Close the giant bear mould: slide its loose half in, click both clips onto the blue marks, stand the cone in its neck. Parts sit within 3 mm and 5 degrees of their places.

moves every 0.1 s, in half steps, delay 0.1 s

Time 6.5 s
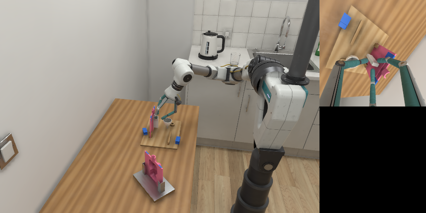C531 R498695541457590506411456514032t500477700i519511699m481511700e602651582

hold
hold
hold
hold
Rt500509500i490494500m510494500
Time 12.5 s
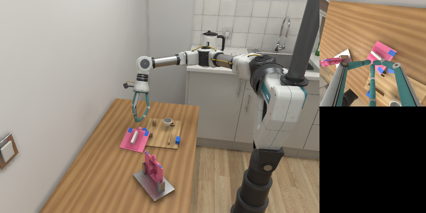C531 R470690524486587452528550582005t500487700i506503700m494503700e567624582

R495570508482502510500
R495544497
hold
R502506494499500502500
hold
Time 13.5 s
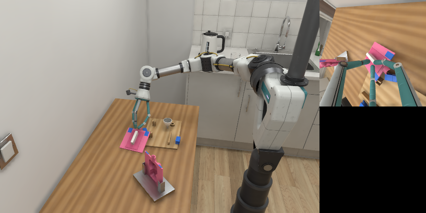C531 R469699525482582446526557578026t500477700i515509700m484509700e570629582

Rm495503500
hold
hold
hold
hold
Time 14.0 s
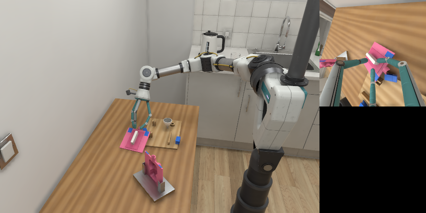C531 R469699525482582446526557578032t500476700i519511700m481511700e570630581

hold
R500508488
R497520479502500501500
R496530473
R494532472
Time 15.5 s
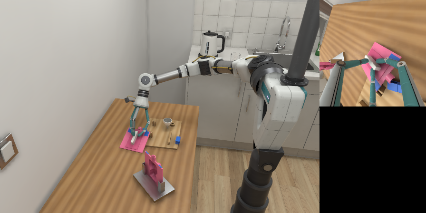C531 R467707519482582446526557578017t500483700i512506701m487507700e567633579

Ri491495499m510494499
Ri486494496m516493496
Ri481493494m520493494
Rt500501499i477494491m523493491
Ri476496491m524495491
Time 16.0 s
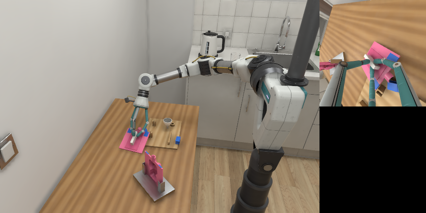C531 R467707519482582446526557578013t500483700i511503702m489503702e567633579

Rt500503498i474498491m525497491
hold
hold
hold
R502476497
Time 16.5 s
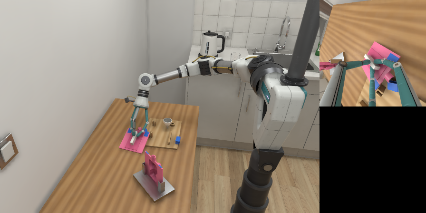C531 R467707519482582446526557578012t500485698i510504702m489504702e567633579

R502456497
R502436497
R503422495502500497500t500498502i491499496m509498496
R501400479507502493500t500497504i488499495m511499495
R499382461512506484500t500498503i486499494m514499494
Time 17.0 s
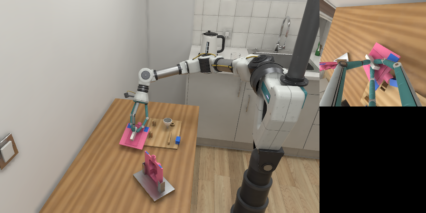C531 R467694518483583448528555579014t500483701i511505701m489505701e566629580

R496374438521510475500t500501500i482498493m518498493
R495376419528514468500t500502498i478497492m523497492
R495386404534516465500i476496491m524496491
R494394394538518463500
R496404386540520464500
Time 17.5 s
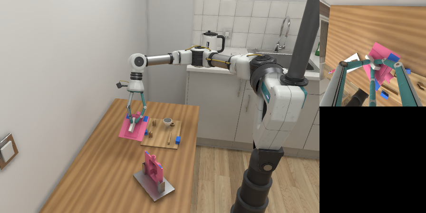C531 R467673503498594466545531584013t500485700i510505700m489506701e549616571

R496414379541520465500
R497426370540520466500
R501438363542520467500
R503454357541522469500
R506468352543520470500
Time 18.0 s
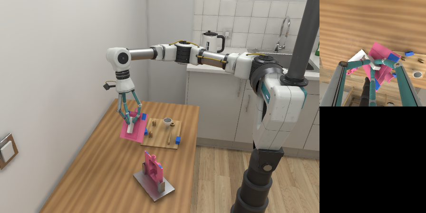C531 R468661479518598491560497580013t500485700i510505700m489506701e526603543

R509486352544520471500
R513502352546520472500e446452283
R518520355547520475500e462466272
R522532365547520478500
R525536390538516484500
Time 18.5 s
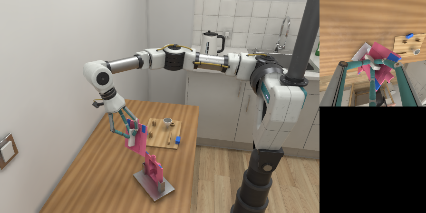C531 R471662455535592514565465567013t500485700i510505700m489505701e515596501

R524534421528512489500
R523530446521508492500e510526388
R524530458517506492500e513522397
R523530460517506492500e520522394
R530532460516506494500e518524412
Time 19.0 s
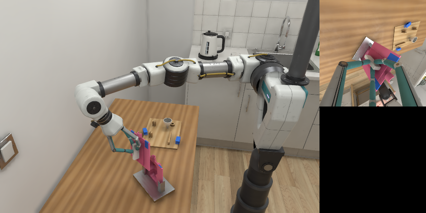C531 R475669444544586527566449555013t500485700i510505700m489505701e517600477

R540540464518506495500e515526436
R550536477515504495500
R556532498
R547516508507502497500
R531506510
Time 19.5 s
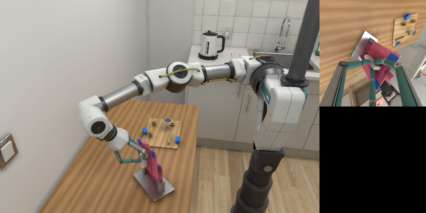C531 R484676441547582533565442549013t500485700i510505700m489505701e517600474

hold
hold
R506498499
hold
hold
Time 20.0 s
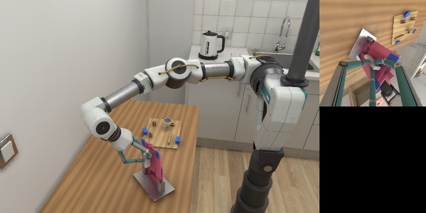C531 R486676441548581533565442548013t500485700i510505700m489505701e517599476

hold
hold
hold
R504500500
hold
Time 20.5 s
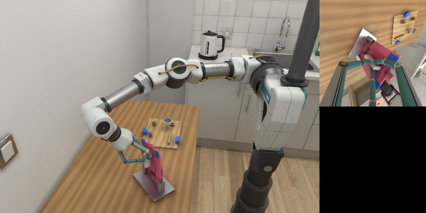C531 R486676441548581533565442548013t500485700i510505700m489505701e517599476

hold
hold
R506498499
R508506503501504503500
R508512505501506503500
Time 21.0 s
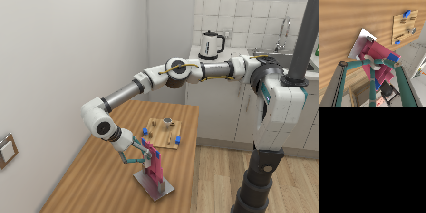C531 R486677442548581533566442548013t500485700i510505700m489505701e517599477

R509522508501508503500
R508526505501506503500
R506532502
R504536500
R503544499
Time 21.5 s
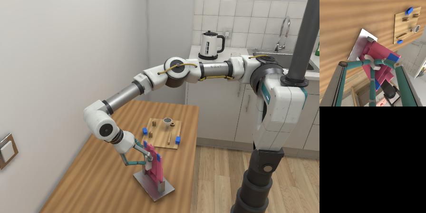C531 R487683443547582532568443545013t500484700i510505700m489505701e516601480

R503554499
R504560498
R504562498
R504552498i491498499m509496498
R503540499i487496497m514494496
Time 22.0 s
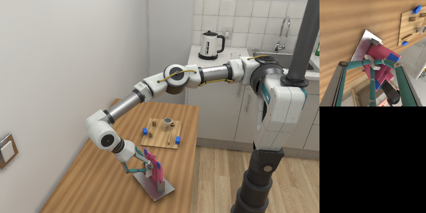C531 R487695443548582532568443545013t500484700i511504701m489505701e516608478

R503524499t500501499i482495496m518493495
Ri478495493m521494493
Ri475497491m524495491
Rt500503499i475499491m525496491
hold
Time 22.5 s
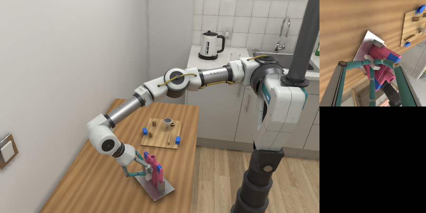C531 R487696443547582532568443545012t500484699i510504701m489504701e517610477

hold
Rt500487500i512506500m488506500
Ri511505499m489505499
Rt500488500i512505499m488504498
Rt500500501i507503499m494503499
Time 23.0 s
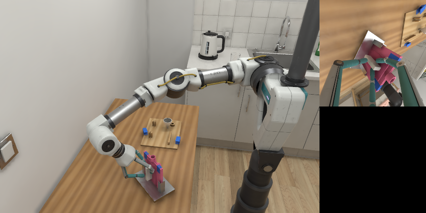C531 R487697443547582532568443545036t500472699i520509700m479509700e517611477

Rt500503501i500502500m500502500
Rt500504500i497501500m503501500
R503498499
Rm502500500
hold
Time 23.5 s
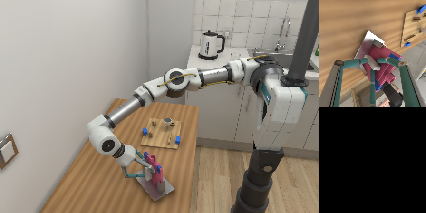C531 R487697443547582532568443545034t500476699i520511700m480511700e517611477

Rm501500500
hold
hold
R494480491
R481460485
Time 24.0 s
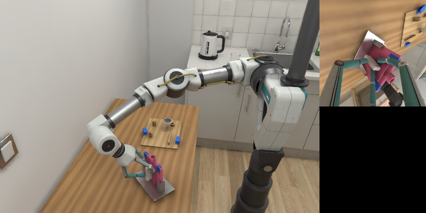C531 R487697443547582532568443545033t500476699i520511700m481511700e517611477

R471442482
R467432489499500502500
R469432511496502502500
R470436540492504505500
R475444581486510508500e478440621
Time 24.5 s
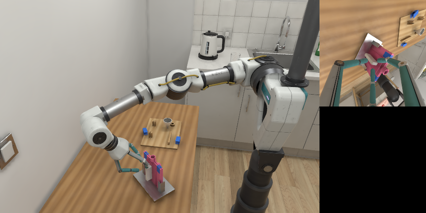C531 R480685442547583530569444546033t500476699i520511700m481511700e517607474

R479454612478512512500
R486464633473516513500
R493472645469518516500
R499484646467518515500
R503494649465520514500
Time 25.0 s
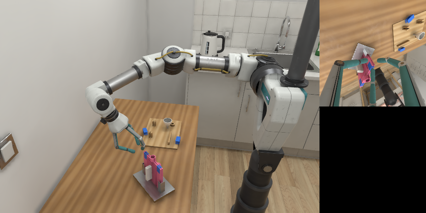C531 R476679469540591508579461547033t500476699i520511700m481511700e516595512

R506504648466520512500
R504510647466520512500
R507516646467518510500
R508522645467518510500
R510528644467518510500e583536633
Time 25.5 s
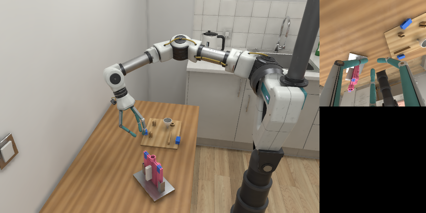C531 R476683496533593482587477543033t500476699i520511700m481511700e529597548

R510532644469520508500e587542617
R512536642467520507500e581548601
R513544641467520507500e577558587
R513548641467518507500e573560572
R514552639467518507500
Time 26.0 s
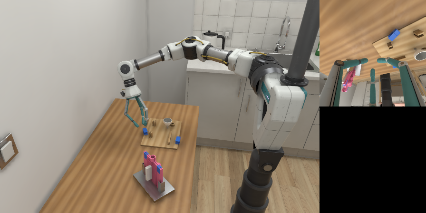C531 R477689520525588460593490536033t500476699i520511700m481511700e545606568

R516558636465518506500
R516564631466518505500
R517572619472514503500
R517574601479512503500
R517568567
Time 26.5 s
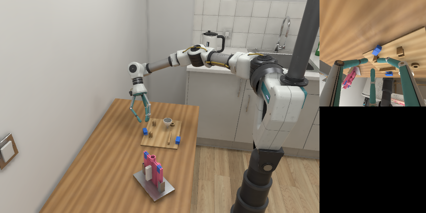C531 R479702544518578440596499527033t500476699i520511700m481511700e552620573

R515554536493504503500
R511534512
hold
R504504498
hold
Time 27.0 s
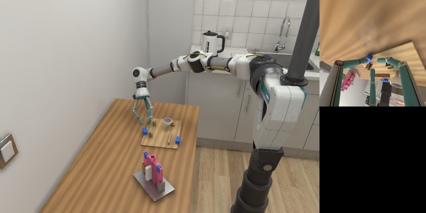C531 R481709549516576437597501525033t500476699i520511700m481511700e553625572

hold
hold
hold
R503496495
hold
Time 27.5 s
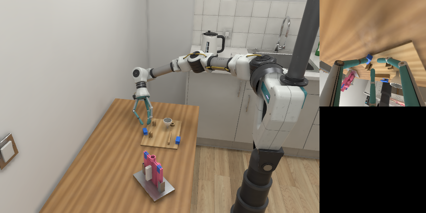C531 R481709549516576437597501525033t500476699i520511700m481511700e553625572

hold
R502496497
hold
hold
hold
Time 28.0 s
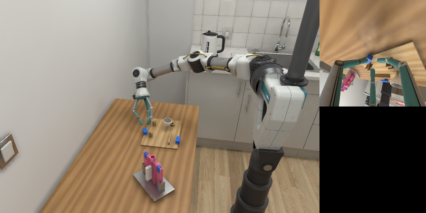C531 R480709549516576437597501525033t500476699i520511700m481511700e553625572

Rt500488500i491495500m508495500
hold
Rt500489500i490495499m509495500
Ri495497499m506497499
Rm504498500
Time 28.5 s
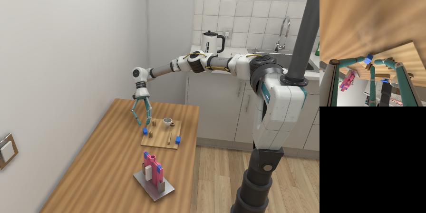C531 R480709549516576437597501525025t500462699i508505699m491505699e553625572

Ri499499500
hold
hold
hold
R505510484501500498500
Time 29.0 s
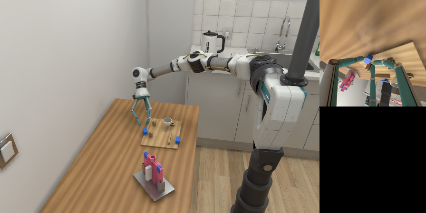C531 R480709549516576437597501525024t500462699i508505699m493505700e553625572

R507524471504498498500
R509534463
R508534465
R509524475
hold
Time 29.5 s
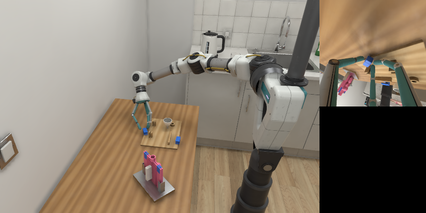C531 R482715543517577438597499526024t500462699i508504699m493505700e553627571

hold
hold
hold
Rt500511501i498499500m502499500
hold
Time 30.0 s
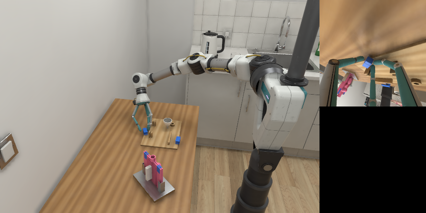C531 R482716543517577438597499526018t500468700i507504699m493504700e553627572

Rt500511500
Rt500507499i499499500
Rt500509498i498498500m501498499
Rt500511497i497496499m502496498
Rt500512497i497494499m502494498
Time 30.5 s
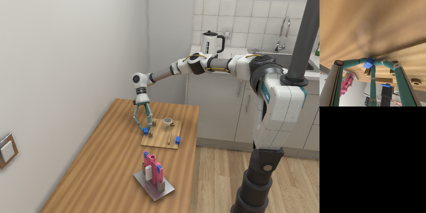C531 R482716543517577438597499526015t500475699i506506700m494505700e553627572

Rt500513497i497491497m503492497
Ri497489497m503490497
Rt500513498i497487496m504489497
hold
hold
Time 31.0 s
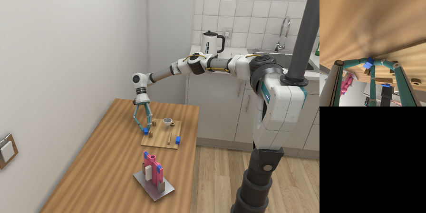C531 R482716543517577438597499526014t500473701i506503699m494503699e553627572

hold
R502474497
R503446495501498503500
R505408489500494512500e527448532
R508382479499486523500e545432545
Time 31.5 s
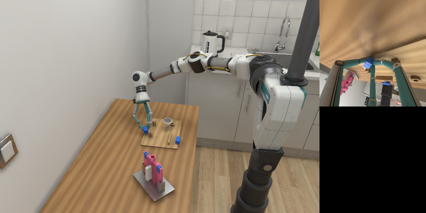C531 R482707542516577439596502527014t500473701i506503699m495503699e555623574

R514366464499476539500
R519364448499466554500
R522366428499458566500
R523372415501454569500
R525382400503452570500
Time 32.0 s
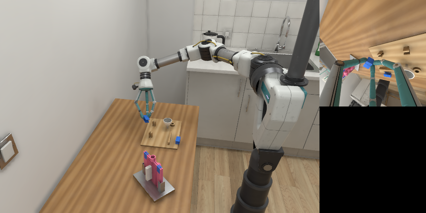C531 R484683531500581441579536549014t500473701i506503699m495503699e570610585

R526392391504452571500
R530404382507452571500
R533416374510452570500e550482518
R534428365514452571500e533482511
R532440359517452570500e522482507
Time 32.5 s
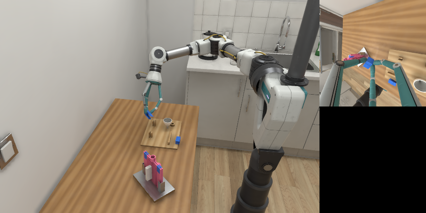C531 R487667511482580443540559570014t500473701i506503699m495503699e581606589

R534454356520452569500
R537466353521452568500
R536478350523454569500
R534488349525454568500
R534500349530456569500
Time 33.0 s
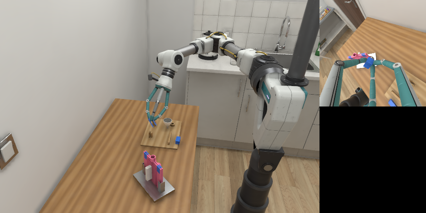C531 R492661480461575447482551584014t500473701i506503699m495503699e577603588

R534512349533456568500e411480460
R536526350535458567500
R536536354536460563500
R531546361533466556500
R525550371527472548500
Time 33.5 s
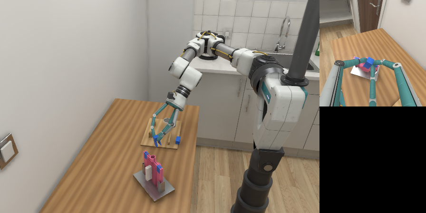C531 R498666455446568450447518583014t500473701i506503699m495503699e554602576

R520548394519482533500
R515542420510490521500e426538430
R510526450e459528457
R509514475e483512482
Re498506499
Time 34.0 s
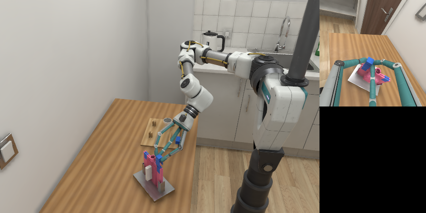C531 R500674440440563451439503579014t500473701i506503699m495503699e539609562

hold
hold
hold
hold
hold
